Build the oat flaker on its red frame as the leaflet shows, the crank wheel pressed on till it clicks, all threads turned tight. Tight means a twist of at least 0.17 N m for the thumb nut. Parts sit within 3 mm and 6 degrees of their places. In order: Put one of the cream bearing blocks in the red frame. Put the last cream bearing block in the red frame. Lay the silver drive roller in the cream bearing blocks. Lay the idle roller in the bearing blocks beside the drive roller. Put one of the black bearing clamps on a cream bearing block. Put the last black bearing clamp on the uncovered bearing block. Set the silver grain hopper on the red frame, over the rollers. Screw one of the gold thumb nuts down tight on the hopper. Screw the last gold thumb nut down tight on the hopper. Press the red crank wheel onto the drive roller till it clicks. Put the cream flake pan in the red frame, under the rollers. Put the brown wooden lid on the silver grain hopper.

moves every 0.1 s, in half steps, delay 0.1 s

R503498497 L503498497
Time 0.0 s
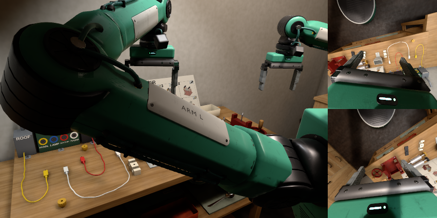C524 R604569449500600500400500491110e695535438 L492560398500600499400500491110e470523310

R503496497 L503494497
R501486497e498490501 L501486497e499488504
R502476499e498478501 L502476499e499476504
R503466497e498468501 L503466497e499466504
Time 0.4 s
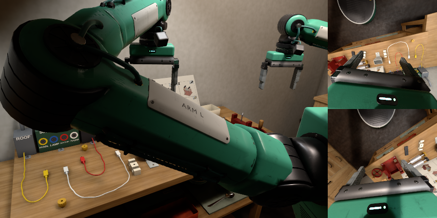C524 R604566450500600500400500491110e695533438 L492557398501600499400500491110e470521310

R503458497e498462501 L503456497e499460504
R503448497e497456499 L503446497e501454504
R504450499e496458499 L504450499e501454504
R502454499e496460501 L504456499e501456504
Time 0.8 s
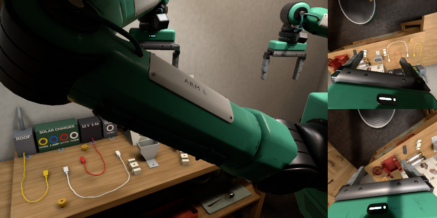C524 R604557449500600500400500491110e695526438 L492548398500600499400500491110e470514310

R502460499e498462501 L503460497e499460503
R503462497e499464503 L501462497e499460503
R503460497e499462503 L501458497e499458504
R503458497e498460501 L503456497e499458504
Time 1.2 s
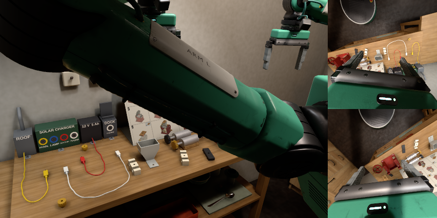C524 R604548449500600500400500491110e694515438 L491538398501600499400500491110e470503310

R503458497e498460501 L504458499e499460504
R503456497e498462501 L504458499e499458504
R502460499e499464503 L503460497e499460503
R502460499e498460501 L503458497e499458503
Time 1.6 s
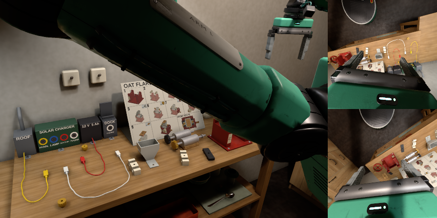C524 R604538449500600500400500491110e694506438 L492530398501600499400500491110e470494310

R503460497e498460501 L503458497e499458504
R503458497e498462501 L503458497e499460504
R503460497e498464501 L503460497e499462504
R503462497e498464501 L503462497e499462504
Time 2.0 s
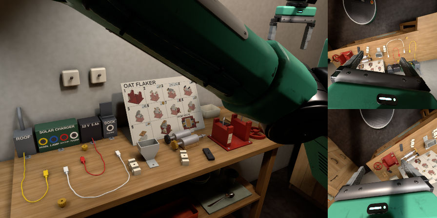C524 R604531449500600500400500491110e694499438 L492522398501600499400500491110e470487310

R504460499e498464501 L503460497e499460504
R504460499e499464503 L504460499e499460504
R503462497e499464503 L504460499e498460505
R503466497e499464503 L503466497e497462503
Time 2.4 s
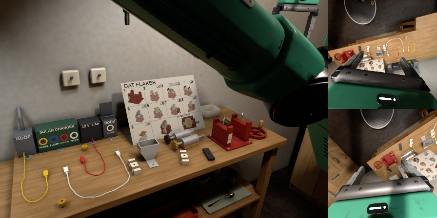C524 R604523449500600500400500491110e695491438 L492514398501600499400500491110e470479310

R501474497e499470503 L503474497e497470503
R503488497e499486503 L501486497e497484503
L501494497
hold
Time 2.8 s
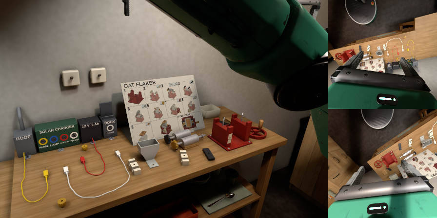C524 R604519449500600500400500491110e695485438 L492510398501600499400501491110e470473310

hold
hold
R503496497 B501500501
B508498507
B520495518
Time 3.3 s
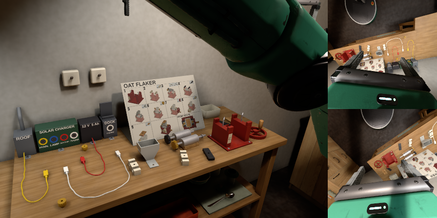C524 R604519449500600500400500491110e695485439 L492509398501600499400500491110e470473310

B533493530
B542491538
B548490544
B549489544
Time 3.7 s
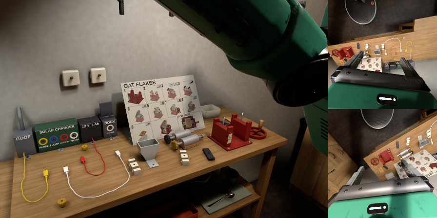C524 R594519463500600500402500482110e683485465 L487509401501600499402500481110e474473312

B546490542
B538492535
B528494527
B515497515
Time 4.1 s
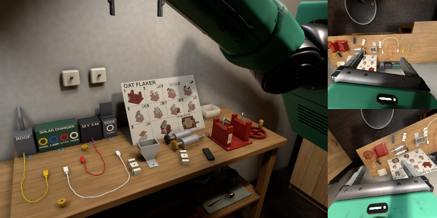C524 R580519479500600499404500471110e671485485 L481510405501600499404500471110e478473313

hold
hold
hold
hold
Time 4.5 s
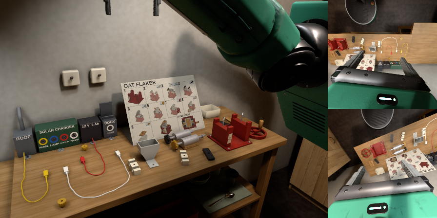C524 R577518480500600500405500469110e668485490 L479509404501600499405501468110e479473313

hold
hold
hold
hold
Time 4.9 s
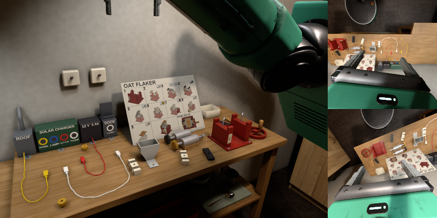C524 R577519481500600500405500469110e668485491 L479510405501600499405500468110e479473313

hold
hold
L503500501
L495508504500498500500
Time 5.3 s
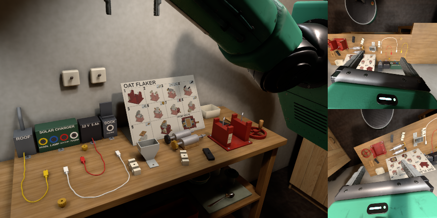C524 R577518480500600500405500469110e668485490 L480509404501600499405500468110e479473313

L485522505500496500500
L472538510502494499500e472534512
L462556514502492499500e461550516
L454574519501490497500e458558519
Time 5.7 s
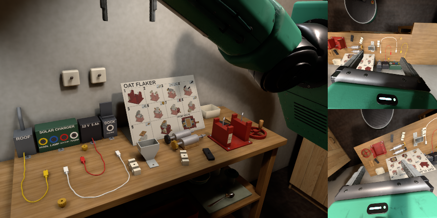C524 R577519480500600500405500469110e668485490 L476514406501600500406501466110e476477314

L452592526501490497500e456568525
L456610531502490499500e453582528
L461624533500490500500e453592534
L469636537498490501500e455600540
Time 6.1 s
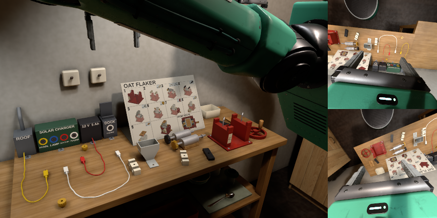C524 R577518480500600500405500469110e668485490 L464538413503600501409503458110e464497321

L478646540499492503500e460610542
L492648541499494503500e468610546
L507648542
L521642541e482610549
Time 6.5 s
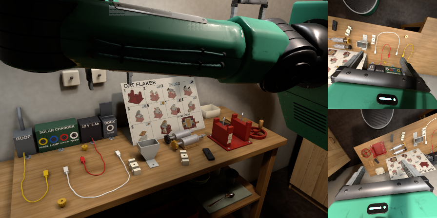C524 R577519480500600500405500469110e668485490 L460566421503600499411502454110e458514328

L533632539501502504500e491604546
L540618539501504504500e497594550
L544604533501504502500e501584544
L542582527501504502500e504568535
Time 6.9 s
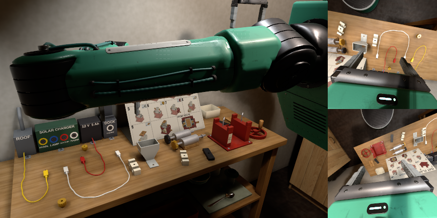C524 R577518480500600500405500469110e668485491 L466596430502600499411501455110e456535337

L537566521501504504500e506556530
L529544515e506542523
L520526508503502501500e504524518
L510508503
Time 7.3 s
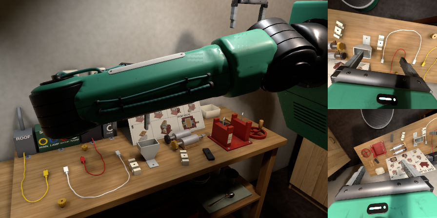C524 R577518480500600500405500469110e668485490 L473611435500600499410500457110e457547344

hold
hold
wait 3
L503494497
hold
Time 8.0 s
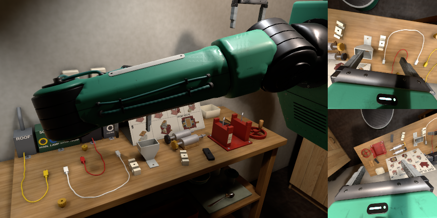C524 R577518480500600500405500469110e668485490 L474613436500600500409500458110e457547344

L504496499
L504498499
hold
R512504504500504500490 L504510499500500500460
R532518518500512500500 L504542499500500500460
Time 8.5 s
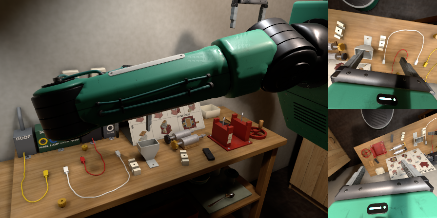C524 R577518480500600500405500469110e668485490 L474612435500600500409500458110e457547344

R557534533500520500500 L504576499500500500460
R578548546500526500500 L504606499498500501470
R592558554500532500500 L502610499
R595560557500534500500e593538498 L504586499
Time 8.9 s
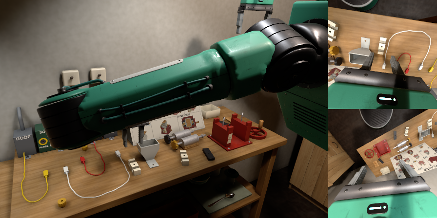C524 R587525487500600500402500482100e679490492 L474628435500600500409500458048e459554346

R592560554500534500500e589536493 L501552497
R589558553500534500500e581536490 L501526496
R589560553500534500500 L501510497
R590562555502532499500 L502504499
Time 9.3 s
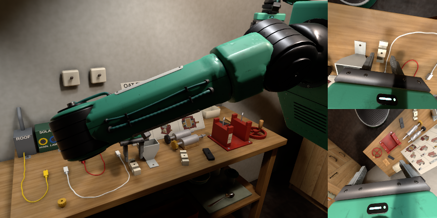C524 R607539500500600499400500508100e700498491 L475642435500600499409500458048e461561347

R591564556502532499500 L502500499
R588564555500532500500
R587566552500532500500
R584568550500532500500e554528474
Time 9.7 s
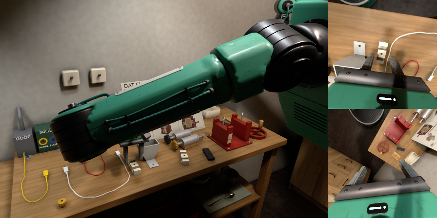C524 R629555514500600500406500535100e720509485 L475642435500600500409500458048e461561347

R573564544502528499500e543526478
R554552532502520499500e529524485
R530536517500510500500
R513520506500504500500
